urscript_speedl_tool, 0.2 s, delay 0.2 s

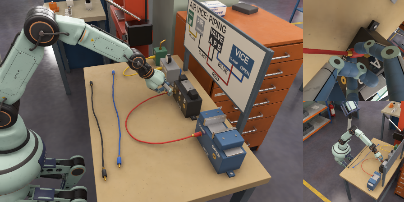R 81 659 845, 58 80 16, 77 -60 21, 20, tips 0 28 100, 13 3 142, -13 4 143. Base. Camera 711, 0 64 76, 100 -1 0

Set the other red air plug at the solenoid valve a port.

speedl(in_tool([-0.005, 0.015, 0.006, 0.00, 0.00, 0.00]), a=5)
rq_move(245)
set_thumb([0.000, 0.000, 0.000])
set_index([0.000, 0.000, 0.000])
set_middle([0.000, 0.000, 0.000])
set_base([0.000, 0.000, 0.00])
